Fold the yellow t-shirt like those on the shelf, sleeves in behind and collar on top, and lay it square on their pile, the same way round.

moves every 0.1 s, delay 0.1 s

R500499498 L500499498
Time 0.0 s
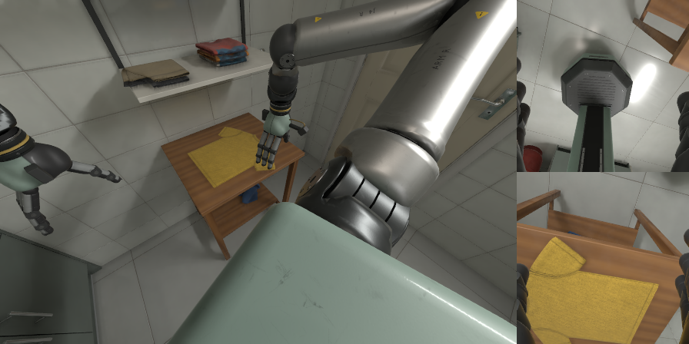C549 R514599364500600499442499419126t500425645i523574647m500574647r477574647e580506335 L396585304500600499557500582126t500576645i523426647m500426647r477426647e408501229 E445548

L501500499
L501503500501500500500
R501499499 L502507503502499500500
L503511506504497499500
L505516509505496499500
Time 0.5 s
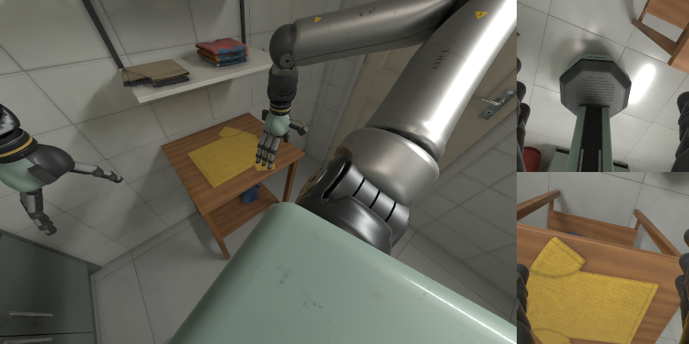C549 R514599364500600499442499419126t500425645i523574647m500574647r477574647e580506335 L396587305500600501557500582126t500576645i523426647m500426647r477426647e407502230 E445548

L507520512507495498500
L510523516509494497500
L513525520512492496500
L517525524514489494500e482524496
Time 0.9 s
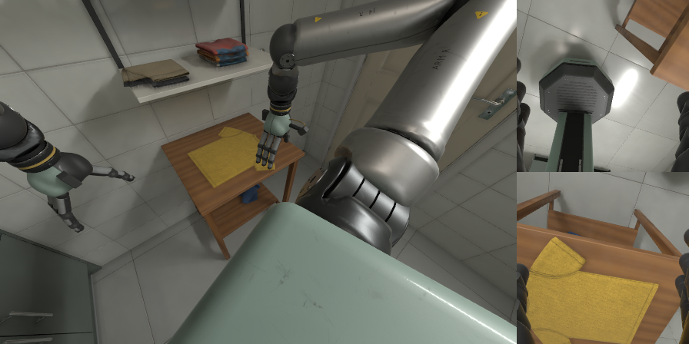C549 R514599364500600499442499419126t500425645i523574647m500574647r477574647e580506335 L399595311502599510550490586126t500576645i523426647m500426647r477426647e401509229 E445548

L522523526516487491500
L526519529518484489500
L528514531519480485500
L529506531521476481500e478541488
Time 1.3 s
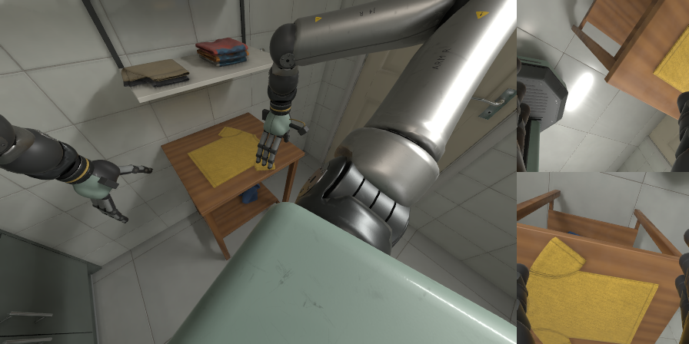C549 R514599364500600499442499419126t500425645i523574647m500574647r477574647e580506335 L408606324509594533530466589126t500576645i523426647m500426647r477426647e392520226 E445548

L528497530522473477500e479541484
L524488528523470472500e481546483
L518479523523467467500e483548480
L508471517523464462500e485550477
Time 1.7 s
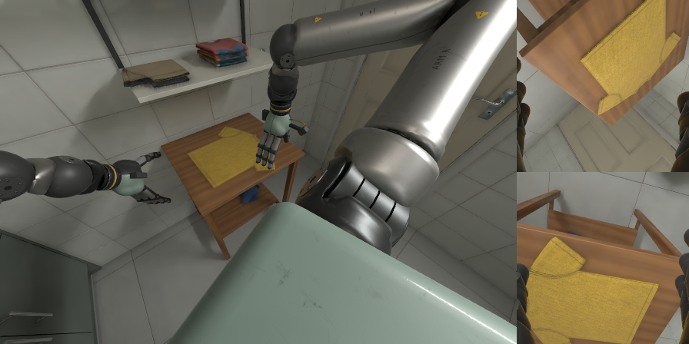C549 R514599364500600499442499419126t500425645i523574647m500574647r477574647e580506335 L420605338517573566480437575126t500576645i523426647m500426647r477426647e384538220 E445548

L497465510523462457500e487551473
L485462500522462453500
L474462490522461450500
L463465481522461447500
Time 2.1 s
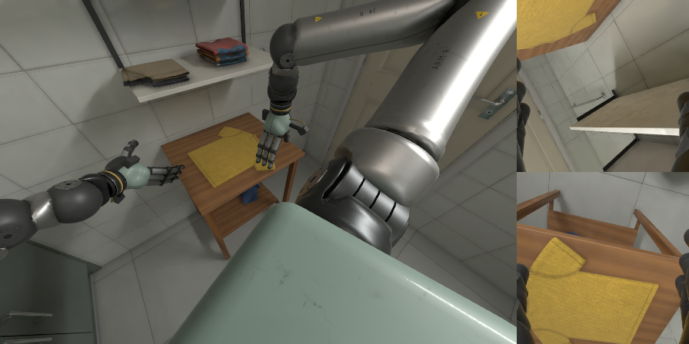C549 R514598364500600499442499419126t500425645i523574647m500574647r477574647e580506335 L420591344506538592414455525126t500576645i523426647m500426647r477426647e379559210 E445548

L456473472522462445500e505547473
L451480464523462443500e508544474
L450489458524463444500e511542476
L451500453524464445500e514542478
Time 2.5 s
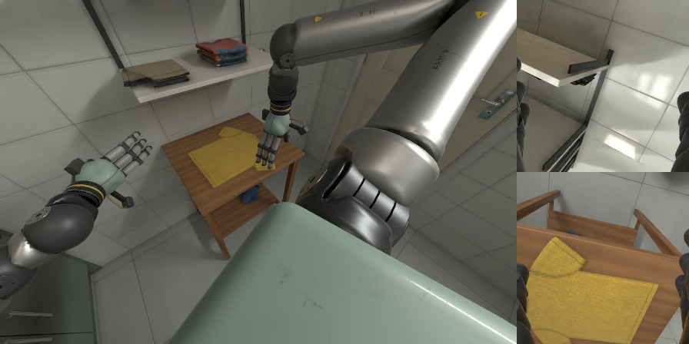C548 R514599364500600499442499419126t500425645i523574647m500574647r477574647e580506335 L401579334471516594412535467126t500576645i523426647m500426647r477426647e380579197 E445548

L453509448525465446500e516539479
L458516445526465447500e517535481
L463521444526465448500e517530483
L470526445526466451500
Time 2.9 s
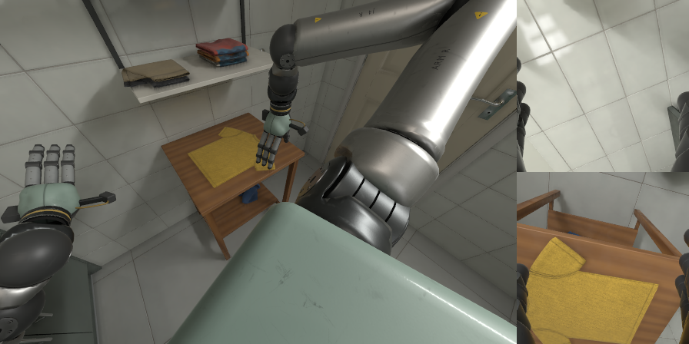C548 R514599364500600499442499419126t500425645i523574647m500574647r477574647e580506335 L381582312439523576489593464126t500576645i523426647m500426647r477426647e387597188 E445548

L476529446525466453500
L483530450524467457500e517520487
L489532454523468460500
L493530457521470465500
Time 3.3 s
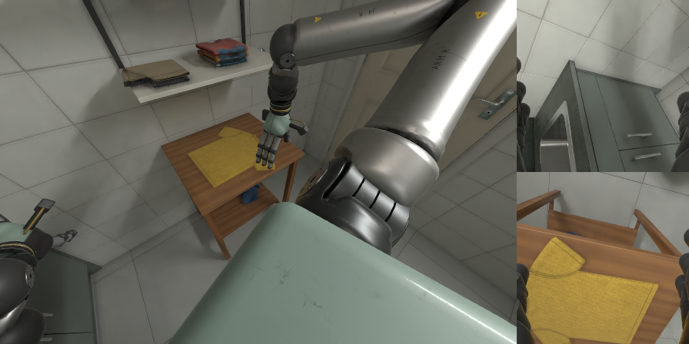C548 R514599364500600499442499419126t500425645i523574647m500574647r477574647e580506335 L370595289430546555561578512126t500576645i523426647m500426647r477426647e396610181 E445548

L498528462518472469500
L500525467516474472500
L503522472514477476500e513511493
L505518477511481480500
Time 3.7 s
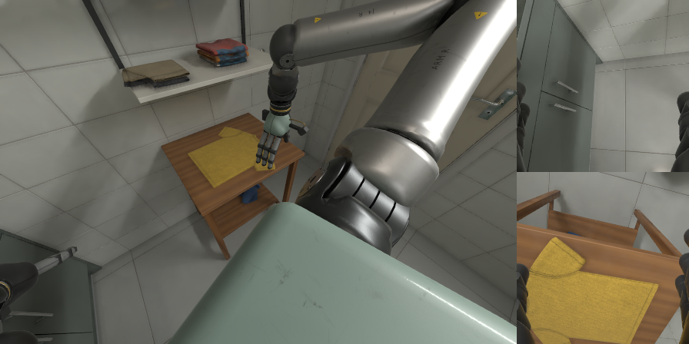C548 R514599365500600499442499419126t500425645i523574647m500574647r477574647e580506335 L369608272437565542574533559126t500576645i523426647m500426647r477426647e402615175 E445548

L505515480509484483500
L504511485507487487500
L503508489505491491500
L502505493502495495500
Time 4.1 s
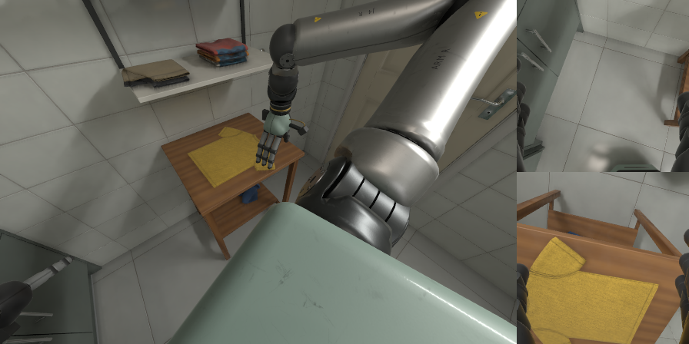C548 R514599365500600499442499419126t500425645i523574647m500574647r477574647e580506335 L371615264446575538561505579126t500576645i523426647m500426647r477426647e407619172 E445548

L501501497501498498500
hold
hold
hold
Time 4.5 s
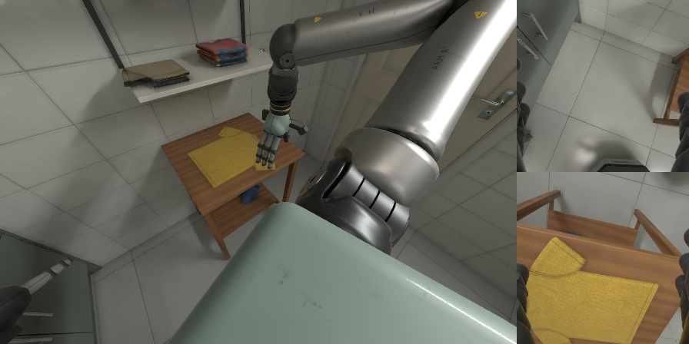C548 R514599365500600499442499419126t500425645i523574647m500574647r477574647e580506335 L372616262448577537558500582126t500576645i523426647m500426647r477426647e408620172 E445548

hold
L500499498
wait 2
L501499498
R499500499
R496502499501500501500
R492506500501499503500 L500500499
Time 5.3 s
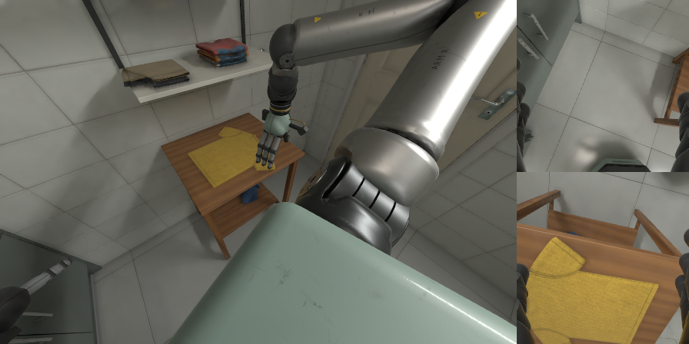C548 R514599365500600499442499419126t500425645i523574647m500574647r477574647e580506336 L372616262447577537558500582126t500576645i523426647m500426647r477426647e408619172 E445548

R487509501501498505500
R481512501501498507500
R476515501501499508500
R470518500501499510500
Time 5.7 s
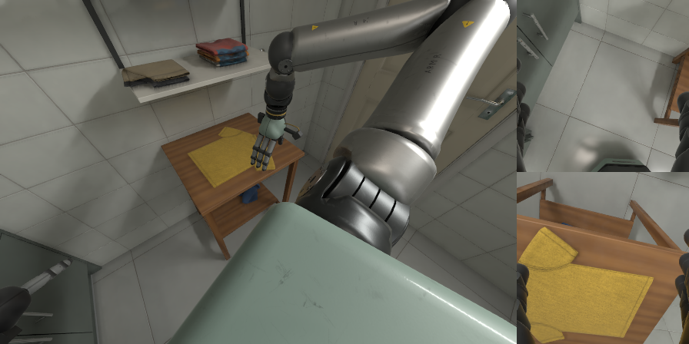C548 R508603365493600500444496417126t500425645i523574647m500574647r477574647e580511339 L372616262448577537558500582126t500576645i523426647m500426647r477426647e408619172 E445548

R464520499502499512500
R460520498502500514500
R455520496501501516500e498529516
R450518494500502518500
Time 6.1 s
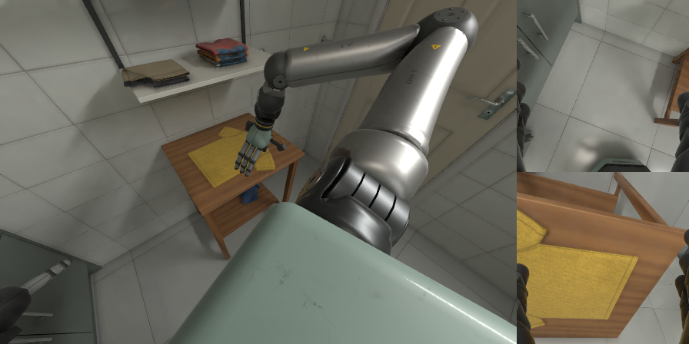C548 R493612366476597502446488417126t500425645i523574647m500574647r477574647e579522346 L372616262448577537558500582126t500576645i523426647m500426647r477426647e408619172 E445548

R447516491500504519500
R444514489499506520500
R442511486498508522500
R441507485496510523500
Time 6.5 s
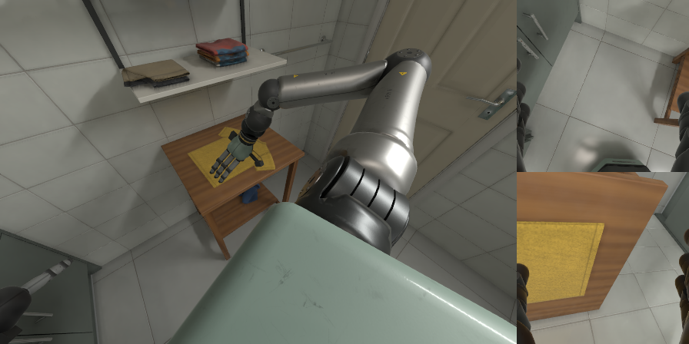C548 R470619363451587503446473420126t500425645i523574647m500574647r477574647e577538353 L372616262448577537558500582126t500576645i523426647m500426647r477426647e408619171 E445548

R443502484495512522500
R446499484493515522500
R448496483490517522500
R453494484488519521500
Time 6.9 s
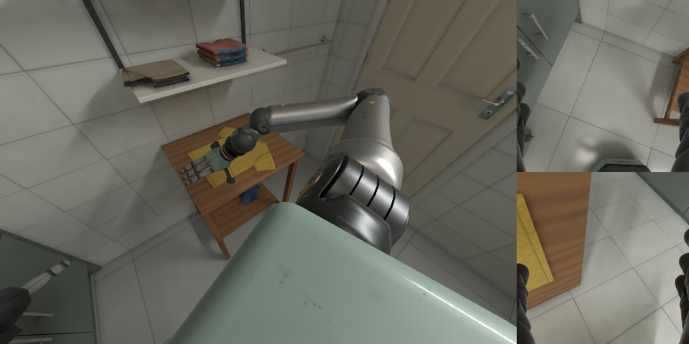C548 R445621357427568508446449433126t500425645i523574647m500574647r477574647e572560357 L372616262448577537558500582126t500576645i523426647m500426647r477426647e408619171 E445548

R459493485487520520500
R465493485485521518500e481552492
R471495486482523517500e478551488
R477497486480523514500e477551484
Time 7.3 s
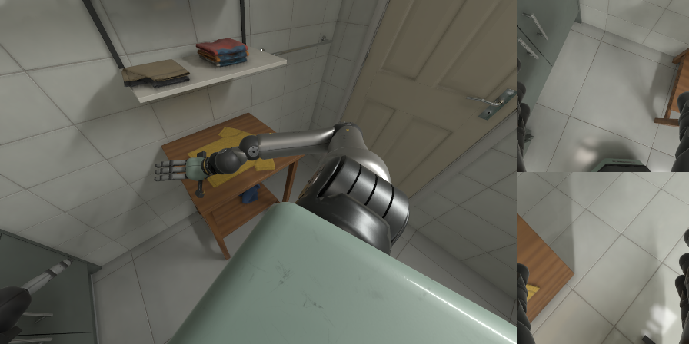C548 R426618352414547520449423462126t500425645i523574647m500574647r477574647e563583355 L372616262448577537558500582126t500576645i523426647m500426647r477426647e408619171 E445548

R482499487478524513500e475548481
R485495492472530514500e471543482
R491490499467534516500e468533485
R498487503465535516500e468524490
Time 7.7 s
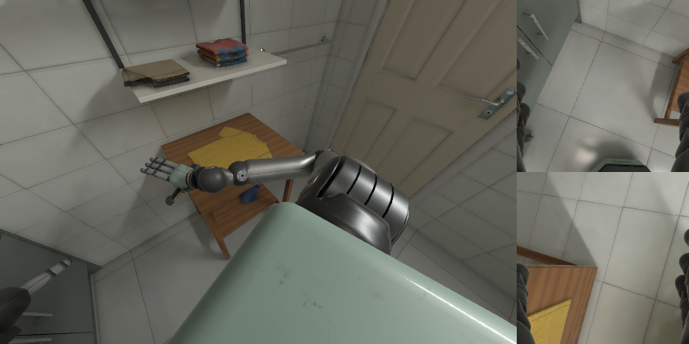C548 R418617348417540538461408511126t500425645i523574647m500574647r477574647e553603348 L372616262447577537558500582126t500576645i523426647m500426647r477426647e408619171 E445548

R504488503465535515500
R508491501467532514500
R510495496468529512500
R511498491469526511500e474507495
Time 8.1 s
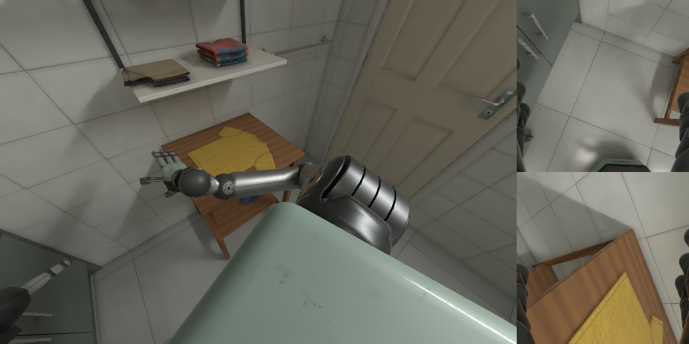C548 R419613350431547555502426567126t500425645i523574647m500574647r477574647e540612344 L372616262448577537558500582126t500576645i523426647m500426647r477426647e408619172 E445548

R511501487470524509500e476505496
R509503483472520507500e477504496
R507503481474517505500e477504496
R506504480478514504500e481504495
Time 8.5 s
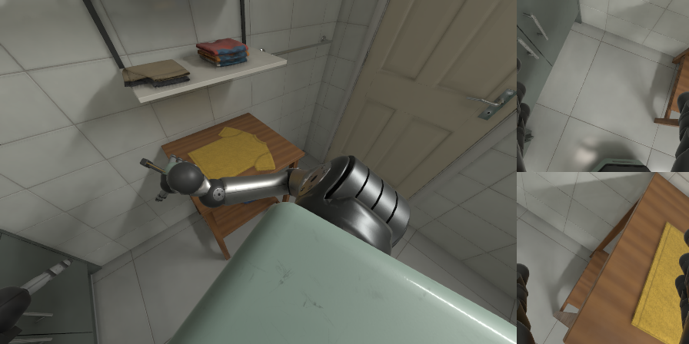C548 R423614345442563551538465586126t500425645i523574647m500574647r477574647e530615341 L372616262448577537558500582126t500576645i523426647m500426647r477426647e408619171 E445548

R505503480481512503500e485504495
R504502483485509502500e487503496
R503501487489506501500e490502497
R502501490492503500500e493502497
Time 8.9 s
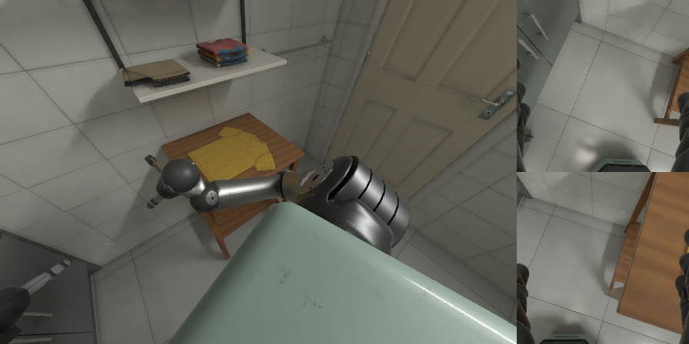C548 R425616337446574541555493583126t500425645i523574647m500574647r477574647e524617340 L372616262448577537558500582126t500576645i523426647m500426647r477426647e408619172 E445548

R501500494496502500500
R501499498499501500500
hold
hold
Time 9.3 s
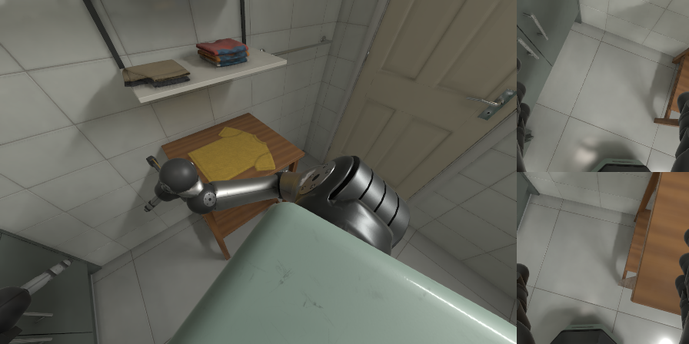C548 R426617334448577537558500582126t500425645i523574647m500574647r477574647e522617339 L372616262448577537558500582126t500576645i523426647m500426647r477426647e408619172 E445548

hold
hold
hold
R502498499
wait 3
B500498499
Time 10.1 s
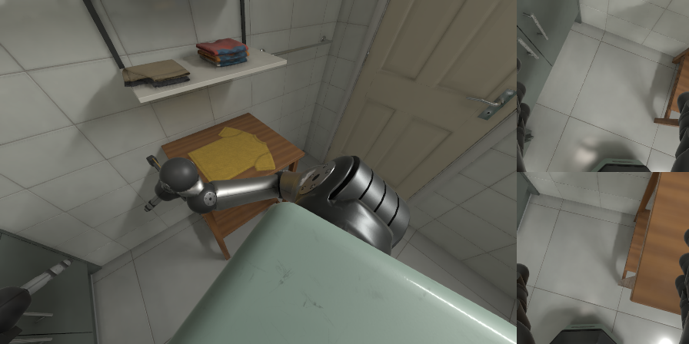C548 R426616334448577537558500582126t500425645i523574647m500574647r477574647e522616339 L372616262448577537558500582126t500576645i523426647m500426647r477426647e408619172 E445548

B500492496
B499481490
B499469484
B498458479
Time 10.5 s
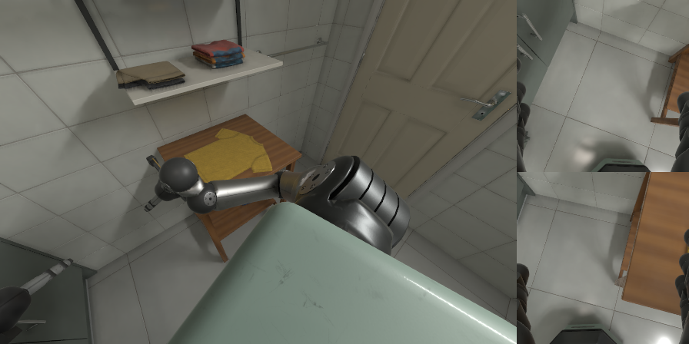C548 R426616335448577538558499582126t500425645i523574647m500574647r477574647e522617340 L372617262448577538558499582126t500576645i523426647m500426647r477426647e409620171 E445548

B498449474
B497443470
B497437467
B496434466
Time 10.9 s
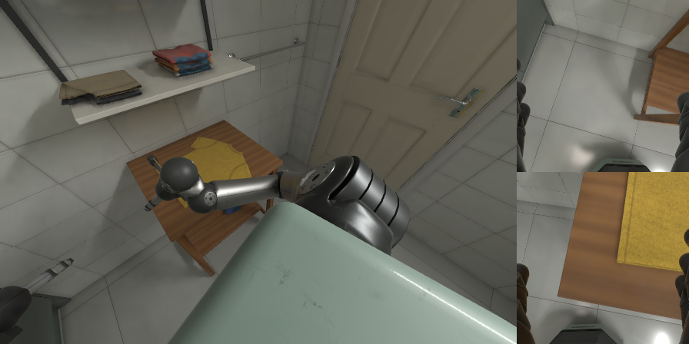C548 R426616334448577537558500582126t500425645i523574647m500574647r477574647e519616337 L372617262448577537558500582126t500576645i523426647m500426647r477426647e407619168 E445548

B496434466
B496436467
B497439468
B497443470
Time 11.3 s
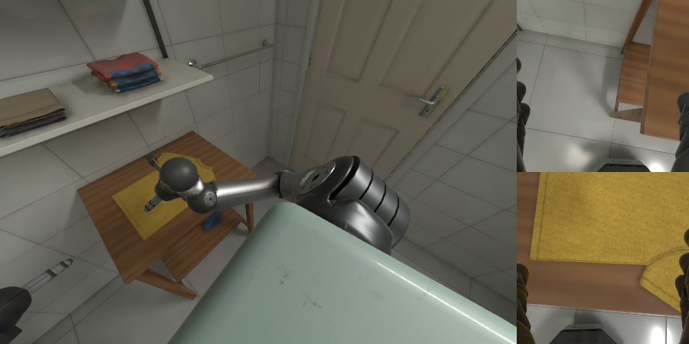C548 R426616334447577537558500582126t500425645i523574647m500574647r477574647e519616336 L372616262447577537558500582126t500576645i523426647m500426647r477426647e407619167 E445548

B498451474
B499460479
B499471485
R498499496 B499481490
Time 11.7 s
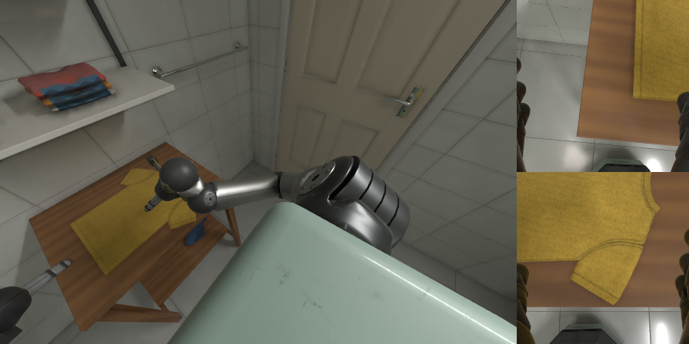C549 R426616334447577537558500582126t500425645i523574647m500574647r477574647e520616337 L371616261447577537558500582126t500576645i523426647m500426647r477426647e407619168 E445548

B500492496
hold
R499499498
hold
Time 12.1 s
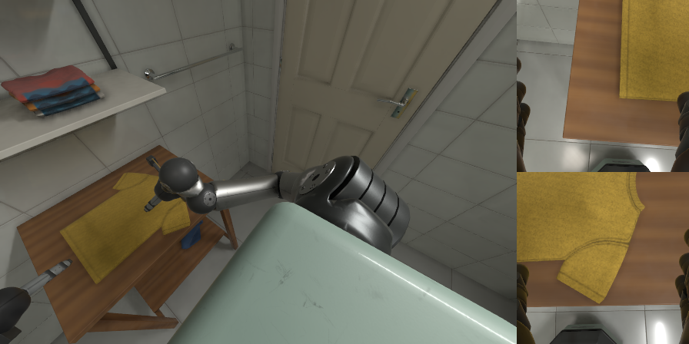C548 R426616334447577537558500582126t500425645i523574647m500574647r477574647e522617339 L372616262448577537558500582126t500576645i523426647m500426647r477426647e408620171 E445548

hold
hold
E508497
E530488
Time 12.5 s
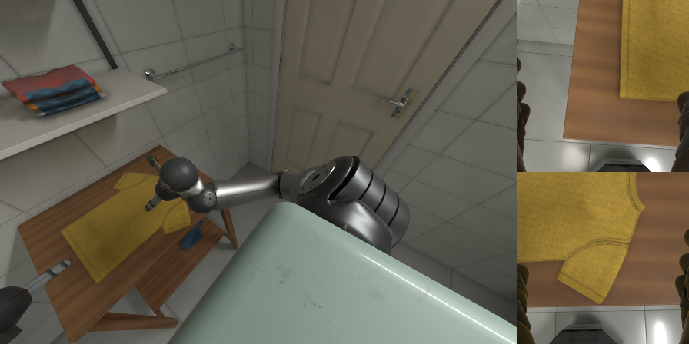C548 R426616334448577537558500582126t500425645i523574647m500574647r477574647e522617339 L372616262448577537558500581126t500576645i523426647m500426647r477426647e408619171 E445548

E563476
E597463
E622454
E633450
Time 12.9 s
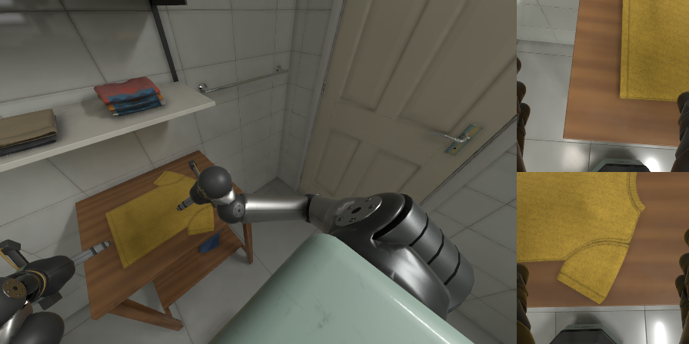C542 R458618349460577550578500563126t500425645i523574647m500574647r477574647e551619327 L386619295460577550578500562126t500576645i523426647m500426647r477426647e396622198 E461542

E628452
E608459
E575471
hold
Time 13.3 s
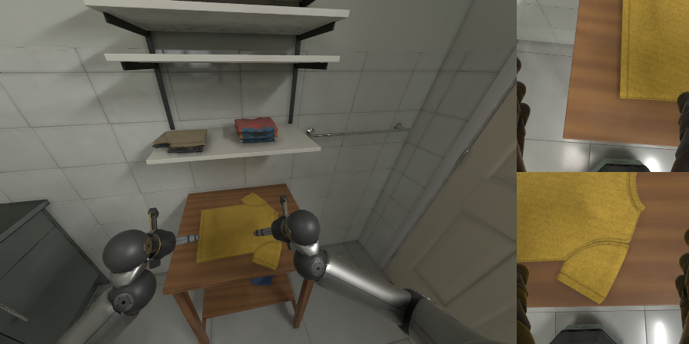C531 R524623352491577564599500515126t500425645i523574647m500574647r477574647e594623286 L434623341491577564599500514126t500576645i523426647m500426647r477426647e394626253 E492531

hold
hold
hold
hold
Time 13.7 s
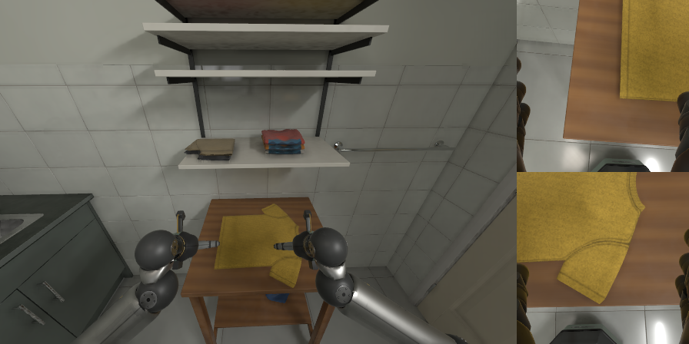C529 R535624349497577564600500505126t500425645i523574647m500574647r477574647e599624277 L445624347497577564600500505126t500576645i523426647m500426647r477426647e397627262 E497529

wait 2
Li500498499r500498499
Li500491496r500491496
Li500483491r500483491
Li500481489r500481489
Li500480487r500480487
Li500485490r500485490
